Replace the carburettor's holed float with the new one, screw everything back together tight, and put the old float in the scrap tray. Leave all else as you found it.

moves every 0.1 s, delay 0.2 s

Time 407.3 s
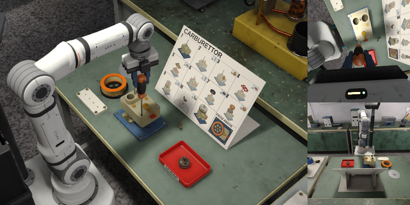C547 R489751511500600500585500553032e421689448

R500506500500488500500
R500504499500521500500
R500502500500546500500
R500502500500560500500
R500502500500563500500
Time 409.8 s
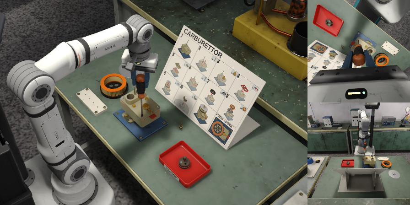C547 R488752511500600500405500532032e421689448

hold
hold
hold
R501499500501501500500
R503494499501497500500
R515488495501485500500
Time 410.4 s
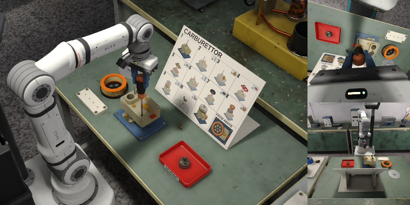C547 R488752512500600499416501554032e421689448

R529483490500472500500
R542490484500462500500
R550498481500458500500
R553504479500456500500
R554507479500456500500
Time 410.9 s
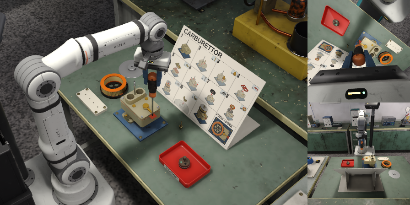C547 R501747507500600500401500516032e425689452

R554510479501456500500
R553511479502455500500
R552513480503455502500
R551514481505455504500
R550515481506456507500
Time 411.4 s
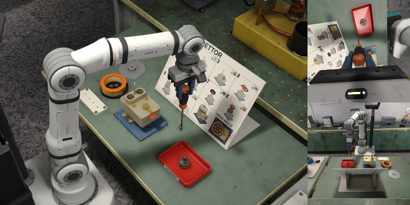C547 R528751497499600502418500443032e441689460

R550516480506456508500
R549517480504456509500
R548518479503455510500
R547519478501455510500
R548521478500456510500
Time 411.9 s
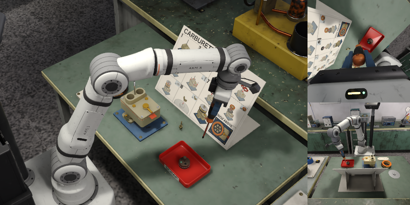C547 R553759488482598503480500402032e469697465

R547523478498456510500
R546526478497457509500
R539529482497464507500
R530529486497473504500
R517525492498485501500
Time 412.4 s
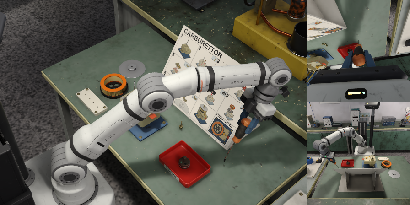C547 R577771477470594482553501415032e501720469

R509521499500494499500
R511518509503499496500
R521518519506500493500
R528524526508500490500
R529529526510500489500
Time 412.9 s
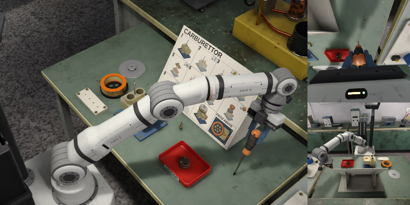C547 R585782476475594476568500426032e509730471

R527532524510500488500
R526536523511500487500
R522540520511500487500
R519541516511500488500
R514538512508501492500
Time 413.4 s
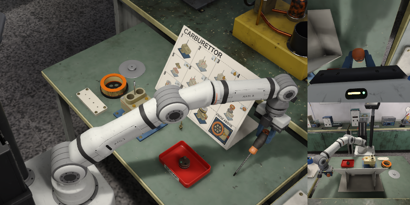C547 R598797489491599491568500426032e513737473

R510533509504501495500
R506528506502500497500
R504522504
R502514502
R501509501501500499514
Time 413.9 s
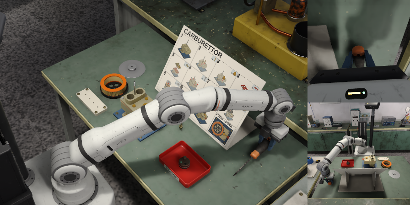C547 R603813493499600499568500427032e515739474

R501504501
hold
hold
hold
hold
